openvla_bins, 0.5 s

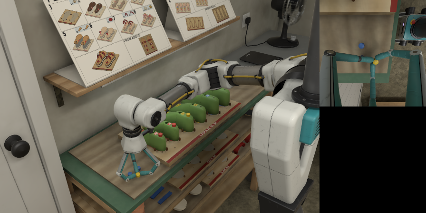R -77 254 1072, 5 85 53, 31 49 -82, 9, tips 0 -4 166, 13 6 167, -12 7 167. Base. Camera 785, -5 -85 -53

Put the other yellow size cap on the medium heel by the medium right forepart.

147 112 132 128 128 128 0 128 128 128 128 128 128 128 128 128 128 128 128
